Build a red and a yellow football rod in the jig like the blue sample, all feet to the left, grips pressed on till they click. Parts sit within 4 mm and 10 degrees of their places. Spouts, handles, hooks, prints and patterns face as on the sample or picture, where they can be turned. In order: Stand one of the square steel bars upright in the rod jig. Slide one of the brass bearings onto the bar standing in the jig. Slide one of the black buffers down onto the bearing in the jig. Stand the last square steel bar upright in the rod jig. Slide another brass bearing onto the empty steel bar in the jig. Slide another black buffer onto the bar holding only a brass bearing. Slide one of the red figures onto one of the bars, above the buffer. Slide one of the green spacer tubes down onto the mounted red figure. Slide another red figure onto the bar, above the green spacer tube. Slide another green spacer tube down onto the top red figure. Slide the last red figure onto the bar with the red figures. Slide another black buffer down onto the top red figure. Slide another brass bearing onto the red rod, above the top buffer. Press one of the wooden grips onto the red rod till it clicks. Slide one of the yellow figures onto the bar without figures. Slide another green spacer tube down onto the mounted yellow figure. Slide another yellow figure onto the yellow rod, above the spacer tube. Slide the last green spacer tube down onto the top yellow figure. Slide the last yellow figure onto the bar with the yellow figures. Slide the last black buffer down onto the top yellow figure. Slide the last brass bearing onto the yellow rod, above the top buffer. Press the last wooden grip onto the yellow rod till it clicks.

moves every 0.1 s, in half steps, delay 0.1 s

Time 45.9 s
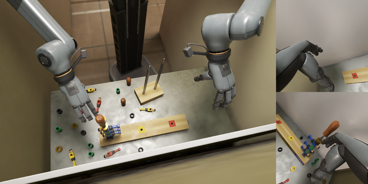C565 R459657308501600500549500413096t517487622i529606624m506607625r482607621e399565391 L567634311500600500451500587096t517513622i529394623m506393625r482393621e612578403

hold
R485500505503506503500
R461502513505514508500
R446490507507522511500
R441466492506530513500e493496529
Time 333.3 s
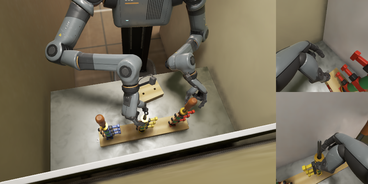C565 R513668297551584482451511413018t517521624i525567626m506545564r486543557e423655364 L577697324481579441402487515034t517488623i527419625m506457575r487460566e601689431

R490490503t500490500i501512500m500499505r500499505 L443480504513534494500
R481482506501498503500t499489500i501514500m500498507r500497507 L446480501511536493500
R472470506503490508500t499494500m500499507r500498507 L448482502510536495500
R467460502505482515500m500500506r500499505 L448486502508536495500
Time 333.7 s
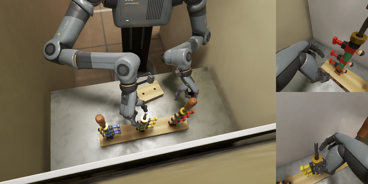C565 R511666297550585483452511413034t517511624i526579626m506543569r487541562e422654365 L564693326471584455409489539034t517488623i527419625m506457575r487460566e602688425

R467454496506478519500r500500503 L449486500507536494500
R471448491506476524500r500500502 L451490499507536494500e509490471
R473444487503474525500m500500501 L451492500506536496500e508490473
R473442486503474525500m500500501 L451492500504536495500e505490476
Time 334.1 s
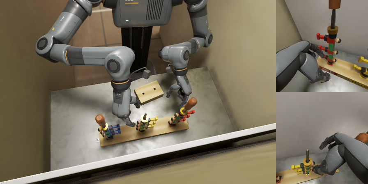C565 R504656297538592494466508406036t517510624i527582626m506544574r487540566e418646363 L553691326464588469422490561034t517488623i527419625m506457575r487460566e603687419

R473444486502474522500 L449494504504536495500e504492478
R471444487501472520500 L449494504503536497500e504492478
R466446489500470517500 L450496507501536496500
R460446491498468516500 L450498507501536496500
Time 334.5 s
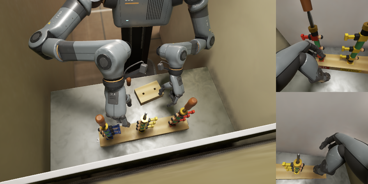C565 R497644294523597501485505401036t517510624i527582626m506544575r487540566e418636360 L541690327460590481440490580034t517488623i527419625m506457575r487460566e604685414

R455448494496468516500 L450498509501536496500
R452448492496468516500 L448500512501536498500
R452448492495470518500 L449502515501538498500
R454448491495472519500 L451506518501538498500
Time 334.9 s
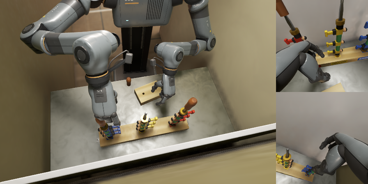C565 R487633292511599503509502400036t517510624i527582626m506544575r487540566e414629362 L530690330459591493464491593034t517488623i527419625m506457575r487460566e604683410

R462454492494476517500 L452510520500536500500
R471462493495482513500 L452512525499536502500
R484478498497490507500 L450514535501536503500e508494497
L452518542501536503500
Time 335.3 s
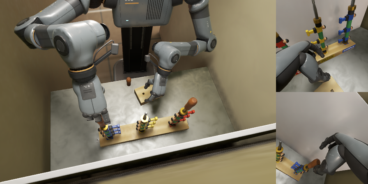C565 R479624291499600499524500403036t517510624i527582626m506544575r487540566e412623363 L519692335459591504491491599034t517488623i527419625m506457575r487460566e604683408

R500500500 L455528551502536505500
L456536560503536510500
L460542572503534510500
L464548578505532510500
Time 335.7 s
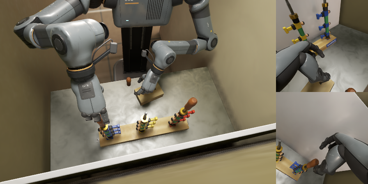C565 R479623291499600499525499403036t517510624i527582626m506544575r487540566e412623363 L509699347458589517518490598034t517488623i527419625m506457575r487460566e606682410

L468556578505532510500
L472562573505530510500
L479558554504526506500
L485546535503522503500
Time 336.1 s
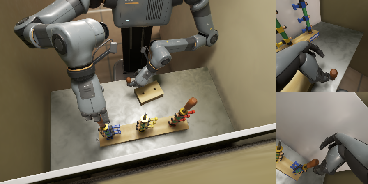C565 R479623291499600499525499403036t517510624i527582626m506544575r487540566e412623363 L503711364457585529540489591034t517488623i527419625m506457575r487460566e609683419

L492526514
L499510504502504501500
hold
L500498500500500500500
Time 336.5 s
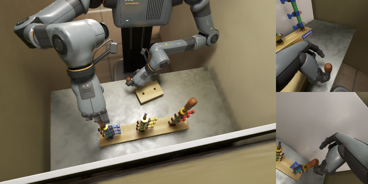C565 R479623291499600499525499403036t517510624i527582626m506544575r487540566e412623363 L501715367459585534548489587034t517488623i527419625m506457575r487460566e610683420

L499502502t500496500i500503500
L492516505t500494500i499505500
L486530510
L488532510t500496500i500505500
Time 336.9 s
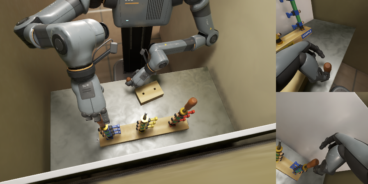C565 R479623291499600499525499403036t517510624i527582626m506544575r487540566e412623363 L500718367459585534548488587028t517484623i526423625m506457575r487460566e609683420

L491528507t500497500i500505500
L496522505t500497500i500505500
L499516502t500497500i500505500
L500510500t500496500i500505500
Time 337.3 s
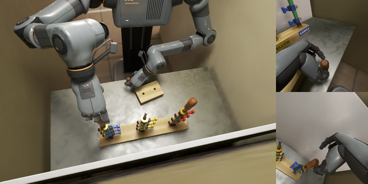C565 R479623291499600499525499403036t517510624i527582626m506544575r487540566e412623363 L498723369459585534548489587022t517481624i526429625m506457575r487460566e607685422

Lt500496500i500505500
L500502500t500496500i500505500
Lt500496500i500505500
Lt500496500i500503500
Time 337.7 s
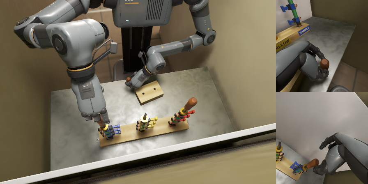C565 R479623291499600499525499403036t517510624i527582626m506544575r487540566e412623363 L498724369459585534548489587015t517477624i525434625m506457575r487460566e607685423

Li500503499
Lt501491498i500509497m500500498r500500498
L500496500t501486496i499515495m500500497r500500497
L499488502t502485496i499515495
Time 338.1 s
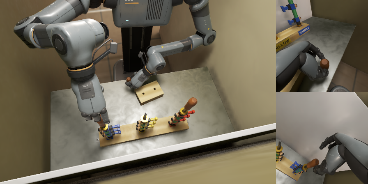C565 R479623291499600499525499403036t517510624i527582626m506544575r487540566e412623363 L498724369459585534548489587013t517475624i525435625m506457574r487460565e607685423

L499476502t502484496i499516495m500500497r500500497
L501464498m500500497r500500497e506494485
L504450489500492500500m500500497e504494484
L509438476500486500500t504485496m500500497r500500497e500498489
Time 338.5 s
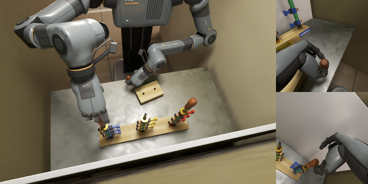C565 R479623291499600499525499403036t517510624i527582626m506544575r487540566e412623363 L498718369458585533547489588012t515474623i525436625m506456570r487460562e608684421

L516430457500482500500e497498480
L522424442500482500500m500500497r500499497
L525424435500482500500
L526426431500482500500m500500497r500499498
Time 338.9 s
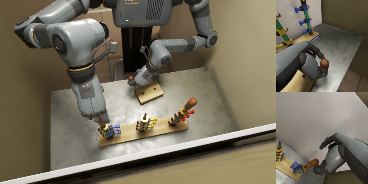C565 R479623291499600499525499403036t517510624i527582626m506544575r487540566e412623363 L502703358454585527535489593012t516474623i525436625m506456567r487459558e608684417

L530428432500480500500
L531428435500478500500
L535428436500476500500m500499499r500499499
L538426440500474500500
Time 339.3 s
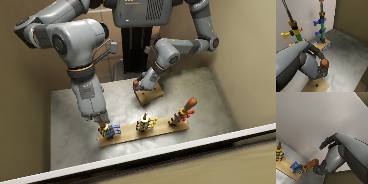C565 R479623291499600499525499403036t517510624i527582626m506544575r487540566e412623363 L509687343451585520520488597012t516474623i525436625m506456564r487458557e607681407

L537424441500474500500
L535422443498476499500
L532424439499480497500
L530424437501484498500
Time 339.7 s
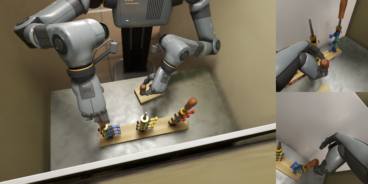C565 R479623291499600499525499403036t517510624i527582626m506544575r487540566e412623363 L517671330448585511502489599012t516474623i525436625m506455564r486457556e605677398

L527422435500488500500
L524424432498490499500
L522426431498494499500
L518424430500496500500
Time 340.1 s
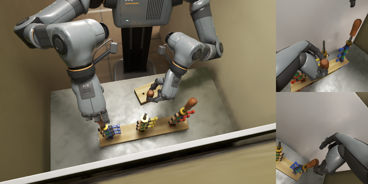C565 R479623291499600499525499403036t517510624i527582626m506544575r487540566e412623363 L523655316448585506493488599012t516474623i525436625m506455564r486457556e602669385

L514424428500496500500t505485497
L512428430
L503440441497496501500
L496454456497494501500
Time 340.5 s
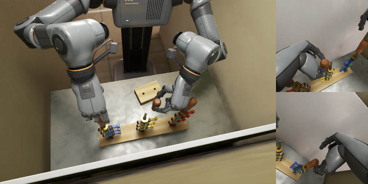C565 R479623291499600499525499403036t517510624i527582626m506544575r487540566e412623363 L526639300448585506491488599013t517475624i525436625m506455564r486457556e598657373

L494474476
L498492493500498500500
hold
hold
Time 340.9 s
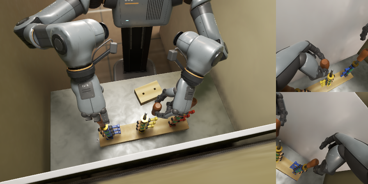C565 R479623291499600499525499403036t517510624i527582626m506544575r487540566e412623363 L525635296447585504489488599013t517475624i525436625m506455564r486457556e595652368

hold
hold
L474502501
L451502500
L455504500
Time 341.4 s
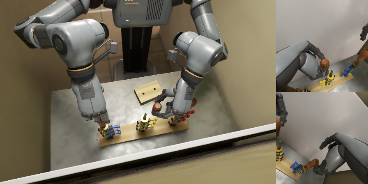C565 R479623291499600499525499403036t517510624i527582626m506544575r487540566e412623363 L523635296447585504489488599013t517475624i525436625m506455564r486457556e594652368

L477506500
L493510502
L501514503
L502516501t503484496
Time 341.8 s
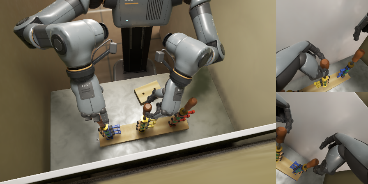C565 R478623291499600499525499403036t517510624i527582626m506544575r487540566e412623363 L517637296448585504489488599013t517475624i525436625m506455564r486457556e591652367

L500514500
L498508499
L500504500
hold
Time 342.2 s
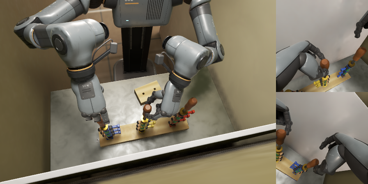C565 R479623291499600499525499403036t517510624i527582626m506544575r487540566e412623363 L517639296447585504489488599013t517475624i525436625m506455564r486457556e591653368

hold
L500508500t503480494i499519493
L499520502t504469489i497530486m500500501r500500501
L499524502t505463485i497535482
